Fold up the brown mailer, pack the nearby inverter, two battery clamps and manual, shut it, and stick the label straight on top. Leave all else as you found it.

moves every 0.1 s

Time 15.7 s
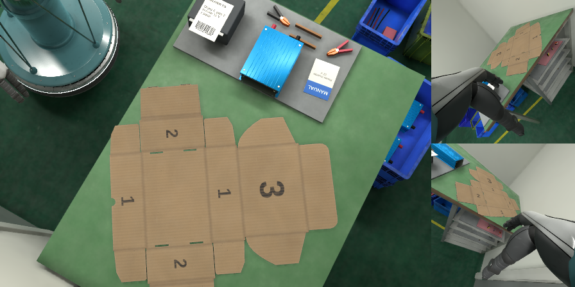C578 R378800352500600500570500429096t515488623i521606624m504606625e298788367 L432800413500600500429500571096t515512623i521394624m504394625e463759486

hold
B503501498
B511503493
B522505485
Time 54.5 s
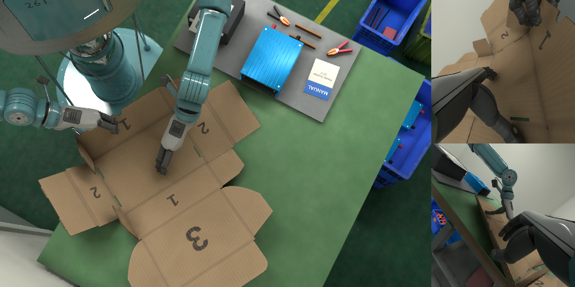C578 R429838332537593494591462484033t515523624i521570625m504570625e319785338 L473853324500600497542503591096t515537606i521370607m504371609e501795415

hold
Rt496505499
R505499494500501503500t496499500i500505500m500506500
R514496489501503509500t496491500i500511500m500512500 Lm503507504
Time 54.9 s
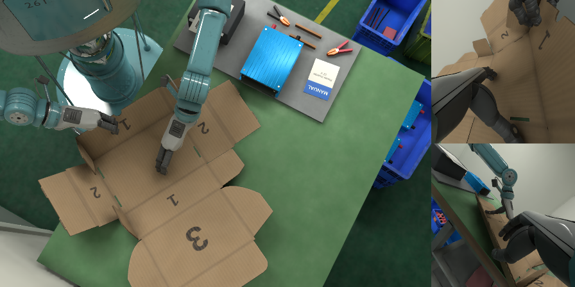C578 R430838332536593494592464483034t515523624i521571625m504571625e320785338 L473853324500600497542503591096t515537605i521370607m504371609e501795415

R519494485503504515500t496485500i500514500m500514500 Lm503506504
R516496482504506517500t496487500m500510500
R510500482504506517500t497493500
R506502482504506516500
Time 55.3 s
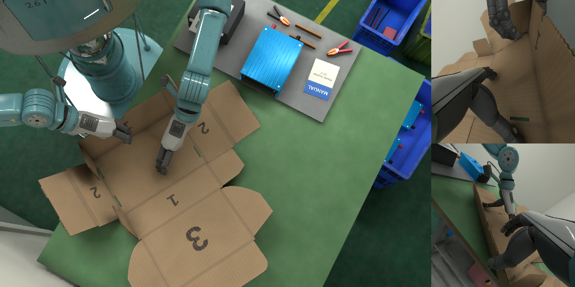C578 R435836326513599497596486474067t514504624i521585625m504585625e333785329 L473853324500600497542503591096t515537605i521370607m504370608e501795415

R504504482504506517500 Lm503506504
R504506483505505517500t498503499
R504511486506504517500t498505499
R503521490506504517500t498505500 Lm503505503
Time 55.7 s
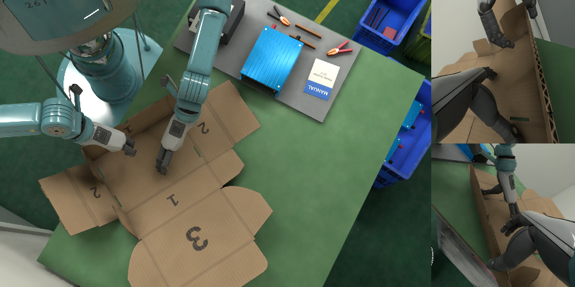C578 R435839321489599504593512466067t514503624i521585625m504585625e345783324 L473853324500600497542503591096t515537605i521370607m504370608e501795415

R503526493505503515500t498506500
R502523496504502509500
R501516498502501505500t500505500
R500510499501500502500t501505501
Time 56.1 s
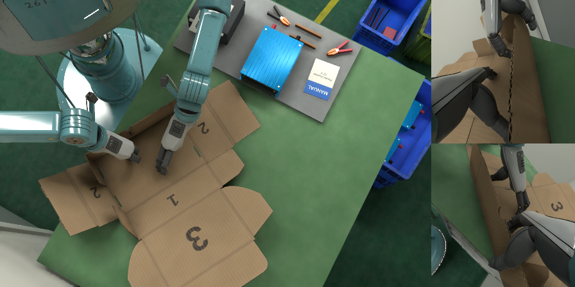C578 R436846319476597510590526464062t513507623i521584625m504584625e354783324 L473853324500600497542503591096t515537605i521370607m504370608e501795415

Ri500502501 Lm503504504
Rt501503501i500503501
Rt501502501i500504501m500503501 Lt499492506
Rt502502501i500505501
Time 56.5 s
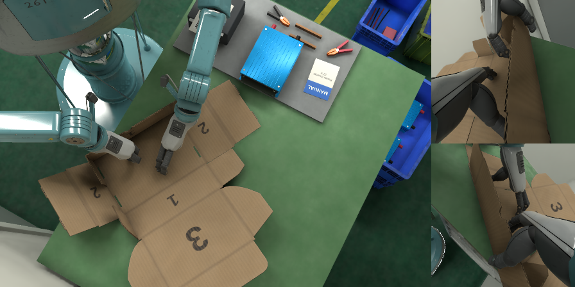C578 R436846319477597509590525464059t514509625i521582625m504584625e354784324 L473853324500600497542503591096t515537606i521370607m504370608e501795415

R497510500i501506501 L499509505t500493507i500505504m501506505
R497510500500500503500i501507500 L499493505t500489510i500510509m500510509
R496510500499500502500t501501500m500503501 L499476503t500488509i500512509m500514510
R496510501498500502500t500501500i500509500m499504501 L500464500499503501500t501490507i500513509m500514509
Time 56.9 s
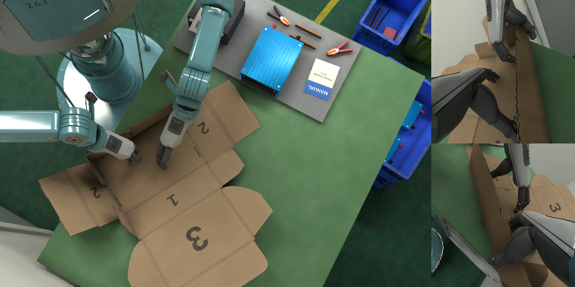C578 R436846319479597507590522463059t516510625i521582625m505584625e353784325 L473846326500600499543501590096t515526615i521381616m504381617e503794416

R496510501498500502500i500510500 L501460500499504501500t501494504i500513508m500513508
R496511501498500501500t500500499i500510500 L501459500499504501500i500511507m500512507
Ri500511500 L501462505499504501500t500497502i500511506m500512504
L503470516500503501500t500496502i500513503m500512501
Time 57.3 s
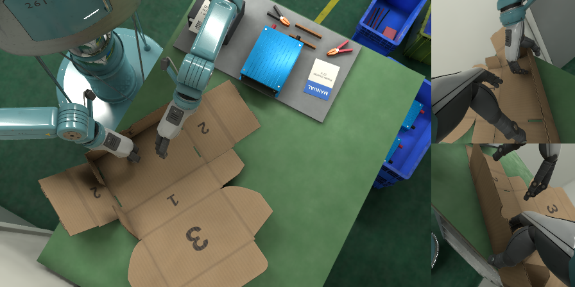C578 R436846319481598504591519463059t516509624i521582625m504585625e351785325 L473829328499600496548504587096t515520619i521396625m504397625e509790416

Rt499499500i501512500m500504500 L504479527500503501500t500493504i500511502m500511501
Ri501513499 L505488534499503501500t500492504i500509500m500513500
Rm500504500 L505495538499504501500t500488504i500511500m500512500
Ri501514499 L505497539499504501500t500487503i500511500m500512500
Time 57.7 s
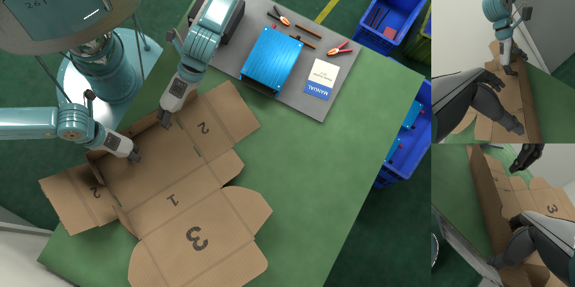C578 R436846319481598504591519463062t516508624i521582625m504586625e351785325 L475824343498600495553506585082t515509624i521411626m504412625e516785429

Rt498500500i501515500 L505498539500503501500t500490501i500511500m500512500
L506498539500503501500t500489500i500511500m500512500
R498510499501500503500i501516500 L506502538500504501500t500490500i500511500m500512500
Rt499501500i501516499 L505510534499504501500t500490500m500505500
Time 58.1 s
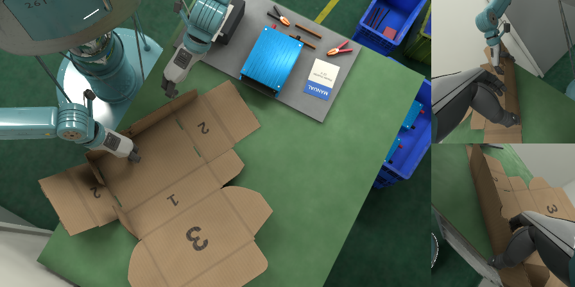C578 R436846319481598504591519463062t515508624i521582626m504587625e351785325 L477824360497600494557507582054t515495625i521425626m504427625e522774445

Ri501517499 L505521525499503501500t500490500i500506500m500504500
Ri501518498 L505532512500503501500t500490500i500504500
Ri501519498m500501500 L508533499500503501500t500489500
Rm500500501 L518518487499503501500t500493500
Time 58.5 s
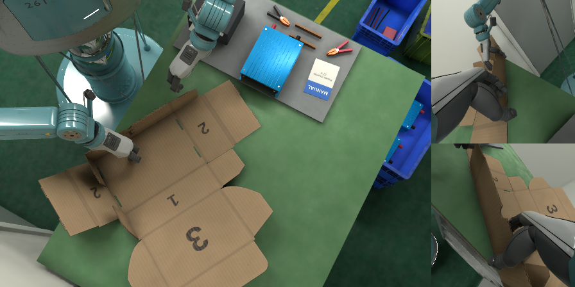C578 R436846319481598504591519463063t515508624i521583625m504587625e351785325 L479836364495600493560509579038t515482625i521430626m504429625e523771450

Ri501519498 L526505478499503500500t500490498i500508498m500504499e504503485
L524500471500504500500t500499500i500500499m500501500
Ri500517498m500499500 L515500466500505501500t500497500i500501500
Rt501500500i500511498 L504500462499505501500i500496501m500497501
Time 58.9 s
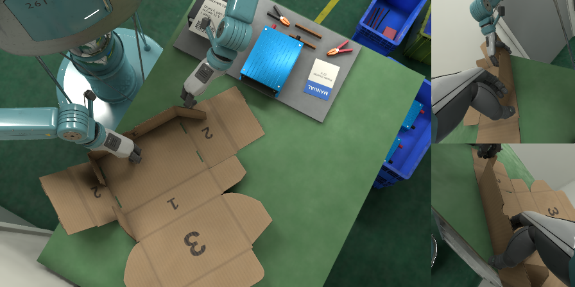C578 R437846319482598504591518463068t514508624i521595624m504587626e351785325 L488836352493599492565510575031t515478624i521432625m504432625e523774442

R495511501i500507499m500499500 L494500463499505501500
Ri500503500m500499500 L485500467499505501500m499497500
Rt500501500 L477501472499506501500m499497500
Rt500505500i500493501m500499499 L470501479499507501500
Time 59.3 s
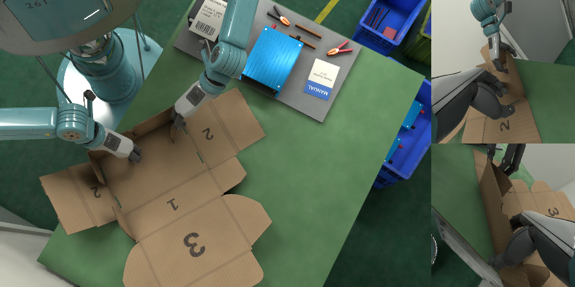C578 R437846319482598504591518463068t515508624i521596624m504586626e351785325 L480835339491599491572513569031t516477624i521431625m504429625e519782428

Rt500510500i500489502m500497500 L467501488499506501500m501500500
Rt500513500i500486502m500497500 L469501498i500498500m500501500
Rt500507500i500488502m500498500 L473501505500502500500m500501500
Ri500488501m500498500 L481501507
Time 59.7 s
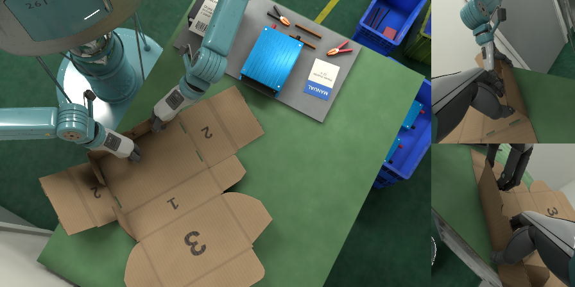C578 R437846319483598503591517463056t516517624i521591625m504583625e351785325 L468836338490599491575513565030t515476624i520432625m504430625e515786423

Rt499500500i500491500 L489494504i501497500
Rt499499500i500494500 L503475495i502496501
Rt500499500i500497500m500501500 L520464489500500501500
Rt500499500 L537469489498498501500
